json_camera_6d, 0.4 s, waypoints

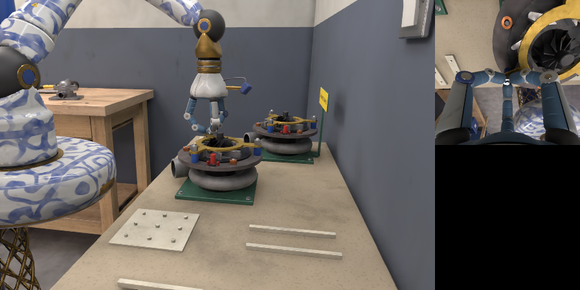R -22 -30 831, -1 96 29, -68 20 -70, 8, tips 0 -12 132, 10 6 132, -11 7 133. Base. Camera 317, 1 -96 -28
{"arm": {"position": [-0.022, -0.030, 0.831], "rotation": [0.734, 0.204, -0.648, -0.679, 0.205, -0.705], "gripper": 0.008, "thumb": [0.000, -0.012, 0.132], "index": [0.010, 0.006, 0.132], "middle": [-0.011, 0.007, 0.133]}, "base": [0.000, 0.000, 0.000]}

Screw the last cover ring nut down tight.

{"arm": {"position": [-0.022, -0.030, 0.830], "rotation": [0.971, 0.081, -0.227, -0.240, 0.274, -0.931], "gripper": 0.013, "thumb": [0.000, -0.015, 0.132], "index": [0.013, 0.008, 0.133], "middle": [-0.012, 0.007, 0.133]}, "base": [0.000, 0.000, 0.000]}
